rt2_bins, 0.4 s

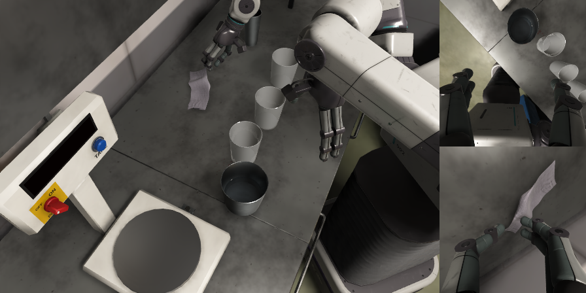R 521 -576 71, 44 -2 -90, 83 38 40, 26, tips 0 -22 146, 12 21 147, -12 21 147. L 484 -78 321, 0 0 -100, 0 -100 0, 126, tips 0 75 145, 12 -74 147, -12 -74 147. Camera 798 260 854, -19 -54 -82, -94 34 0

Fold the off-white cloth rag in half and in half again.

0 120 122 123 140 103 82 202 128 128 128 128 128 128 128 128 128 128 128 128 128 128 128 0 128 128 128 128 128 128 128 128 128
